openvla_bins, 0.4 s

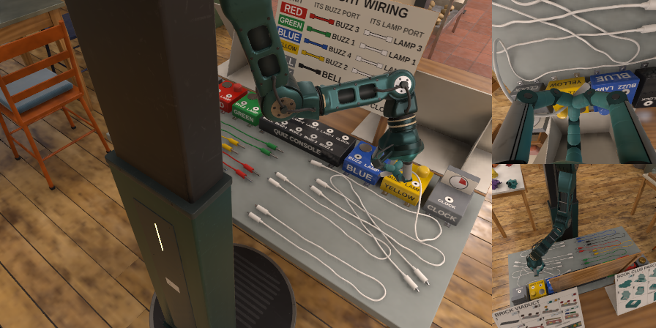R 382 20 942, 15 62 77, -20 -75 64, 0, tips 0 -10 137, 5 3 134, -9 5 138. Base. Camera 781, 1 -71 -70

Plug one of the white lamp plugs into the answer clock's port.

178 128 108 115 146 80 21 128 128 128 128 128 128 128 128 128 128 128 128
